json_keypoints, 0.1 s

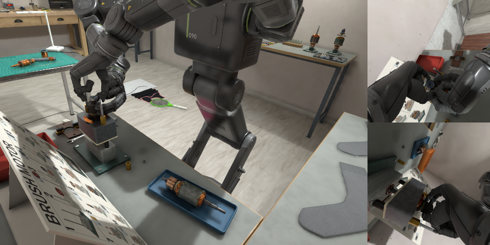R 441 -69 992, 96 20 -17, -20 98 0, 25, tips 15 24 124, 24 64 125, 6 64 125, -10 43 56, -22 42 51. L 446 -71 1024, 0 0 -100, -76 65 0, 19, tips 15 -23 124, 15 -71 125, 6 -43 75, -10 -40 66, -22 -39 60. Base. Camera 694 490 1303, -64 -56 -52, -69 72 6
{"right": {"points": [325.5, -93.1, 1012.7, 445.9, -91.2, 992.3, 436.7, -46.7, 992.4], "thumb": [14.8, 23.9, 124.2], "index": [23.9, 64.2, 125.0], "middle": [5.9, 64.4, 125.0], "ring": [-10.1, 43.2, 55.6], "little": [-21.8, 41.6, 50.8]}, "left": {"points": [446.1, -70.8, 1144.4, 431.0, -58.0, 1024.5, 460.9, -83.7, 1024.4], "thumb": [14.7, -22.6, 124.4], "index": [15.3, -70.8, 125.1], "middle": [6.3, -43.2, 74.5], "ring": [-10.1, -40.2, 66.2], "little": [-21.6, -38.9, 59.8]}, "base": [0.0, 0.0, 0.000]}

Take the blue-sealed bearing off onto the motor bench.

{"right": {"points": [325.7, -93.0, 1012.2, 444.6, -83.7, 991.6, 438.4, -54.1, 991.7], "thumb": [20.6, 52.4, 115.0], "index": [21.7, 49.6, 120.1], "middle": [5.3, 52.5, 119.3], "ring": [-10.3, 43.5, 55.4], "little": [-21.4, 41.6, 50.8]}, "left": {"points": [445.7, -70.2, 1144.1, 430.9, -57.8, 1024.1, 460.0, -82.8, 1024.0], "thumb": [15.4, -25.1, 124.3], "index": [15.2, -68.9, 125.1], "middle": [6.3, -43.2, 74.6], "ring": [-10.1, -40.2, 66.3], "little": [-21.4, -38.9, 60.0]}, "base": [0.1, 0.1, 0.000]}
